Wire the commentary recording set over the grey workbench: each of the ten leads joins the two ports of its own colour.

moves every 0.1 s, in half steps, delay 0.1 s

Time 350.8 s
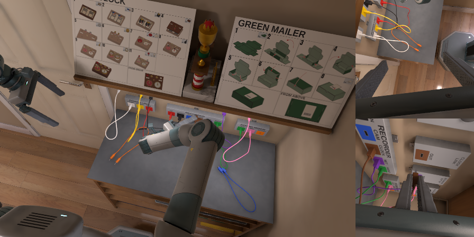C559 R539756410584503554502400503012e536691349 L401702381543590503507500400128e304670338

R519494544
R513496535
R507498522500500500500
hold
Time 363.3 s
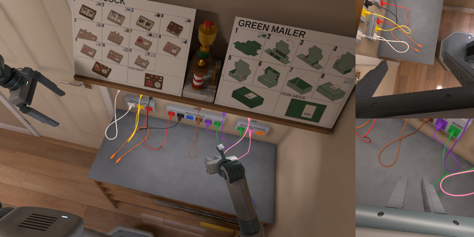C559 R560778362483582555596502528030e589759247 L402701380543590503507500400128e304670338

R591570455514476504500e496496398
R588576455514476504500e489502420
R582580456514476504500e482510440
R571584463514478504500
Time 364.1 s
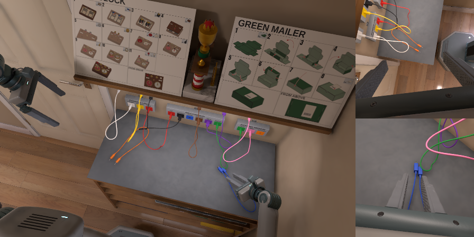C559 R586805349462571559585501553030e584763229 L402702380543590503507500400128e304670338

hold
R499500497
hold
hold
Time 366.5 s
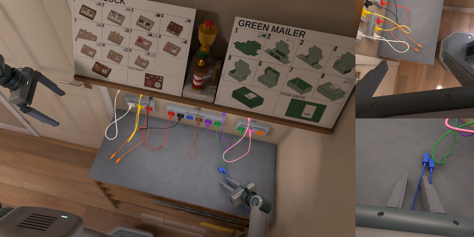C559 R578819349462571559584500554030e578770228 L402702380543590503507500400128e304670338

R457496495
R461490498
R469480499
R483464503
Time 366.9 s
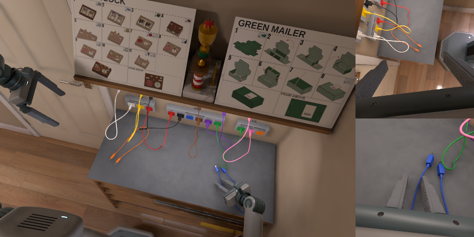C559 R571818349462571560584500554030e576771226 L402702380543590503507500400128e304670338

R494452508
R502450523500502500500
R504458534500504500500
R503468536500504500500
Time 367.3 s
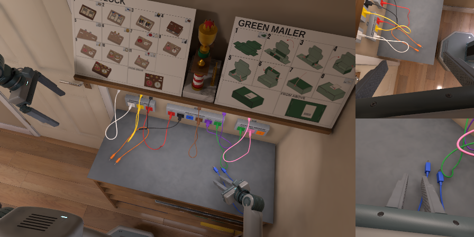C559 R570811351462571560585500553030e579768228 L402702380543590503507500400128e304670338

R503476528500504500500
R502486516
hold
hold
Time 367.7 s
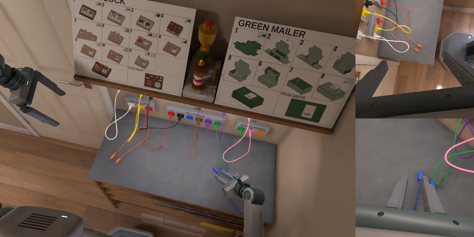C559 R571807356464571560586500552030e580768232 L402702380543590503507500400128e304670338

hold
hold
R503496514510498507500
R507494529517494511500
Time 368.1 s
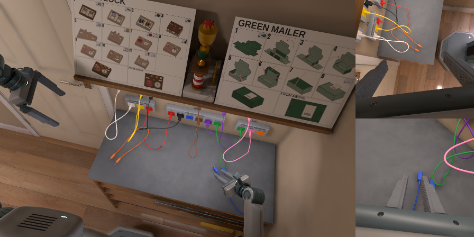C559 R571807357463570561585500552030e580768232 L402702380543590503507500400128e304670338

R508496534520494513500
R505500528518494509500
R503504514
hold
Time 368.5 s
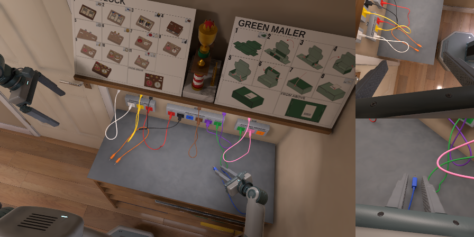C559 R572807362456561566583500555030e577772236 L402702380543590503507500400128e304670338

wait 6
R501498498
hold
hold
R499498497
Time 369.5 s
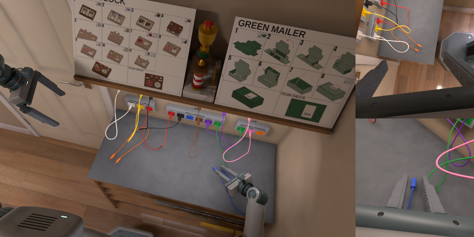C559 R572808362456561566583500555030e577772236 L402702380543590503507500400128e304670338

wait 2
R494512506502498501500
R489526512502496501500
R486538517
R486540517500496500500
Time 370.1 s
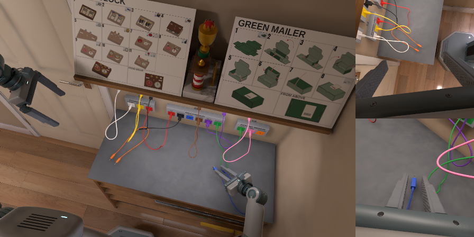C559 R571810363455560566583500556030e575774238 L402702380543590503507500400128e304670338

R489538512
R494534506
R496528502
R497520501
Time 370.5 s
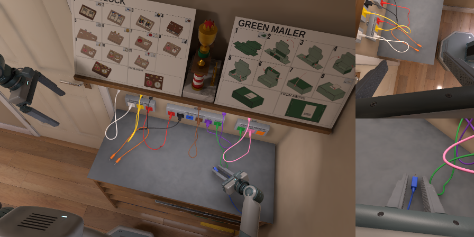C559 R570817365454560565582500557030e573776241 L402702380543590503507500400128e304670338

hold
hold
hold
R501502498500500500470
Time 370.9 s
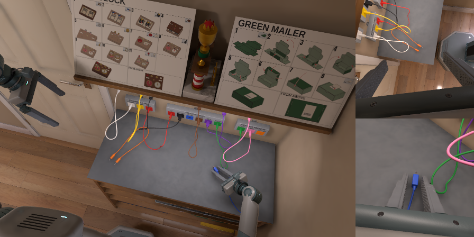C559 R569819366454560566582500557030e572777241 L402702380543590503507500400128e304670338

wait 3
R500502500
hold
hold
R499478497499502502500
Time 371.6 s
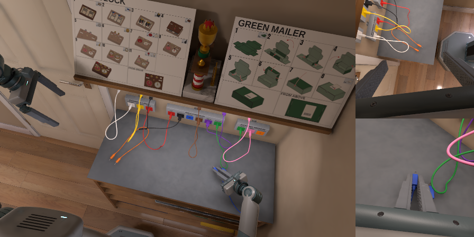C559 R569819366454560566582500557012e572777241 L402702380543590503507500400128e304670338

R496454495499502504500e509494494
R494436487497506512500e511490488
R487438477496508521500
R479450467493512532500
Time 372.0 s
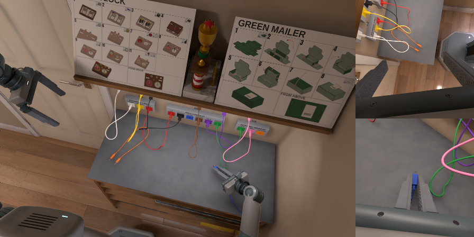C559 R569811364453558566584506555012e574775238 L402702380543590503507500400128e304670338

R471458464493514539500
R465466467493516543500
R459466475492518545500
R453468483492518545500
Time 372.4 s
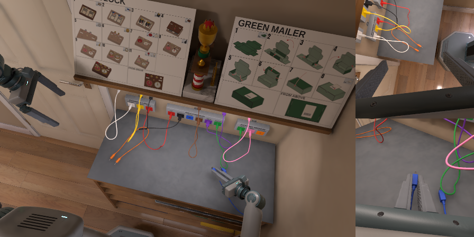C559 R563804358446549568584529546012e571777232 L402702380543590503507500400128e304670338

R450468493493518543500
R447472500493516543500
R447474508493516543500
R448476516492518545500
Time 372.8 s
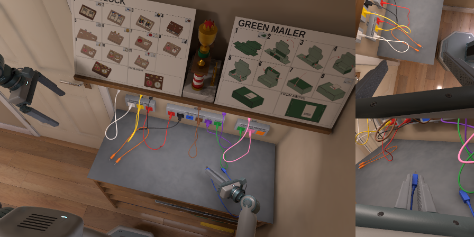C559 R554799358442538572578553535012e565781229 L402702380543590503507500400128e304670338

R449476521492518545500
R452478528492518545500
R456480530493518543500
R456482533493518543500
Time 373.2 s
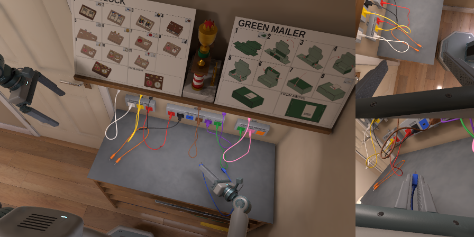C559 R546796363442526577564574523012e558786231 L402702380543590503507500400128e304670338

R458484537493518543500
R462484539493518543500
R465486542493518543500
R468488544492518545500
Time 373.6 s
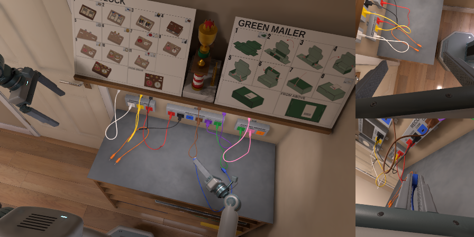C559 R539793370445515582544589513012e550791234 L402702380543590503507500400128e304670338

R472488546492518545500
R475488548491518542500
R477490552491518542500
R477490559492516540500
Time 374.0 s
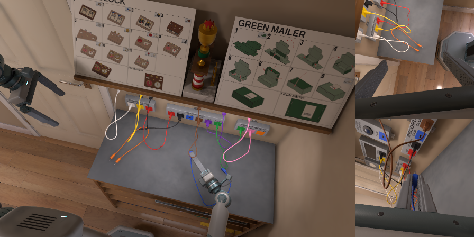C559 R534792379451506587520598505012e542796239 L402702380543590503507500400128e304670338

R479490570493514536500
R481492589494512527500
R484494607497508519500
R493496618
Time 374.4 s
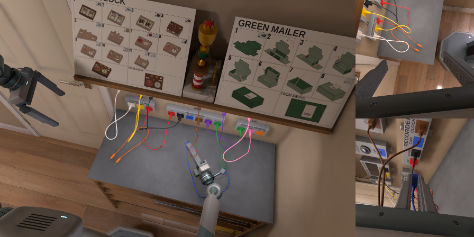C559 R530790394457500590501600501012e536798251 L401702380543590503507500400128e304670338

R501496621
R510496608
R515498589
R515498563
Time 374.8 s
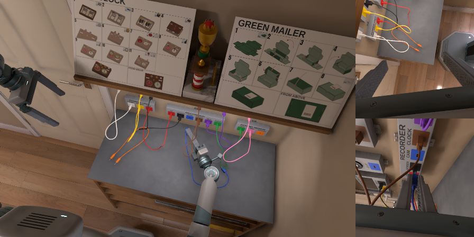C559 R531790414458499591499600501012e535795271 L401702381543590503507500400128e304670338

R511498541
hold
R503498507
hold
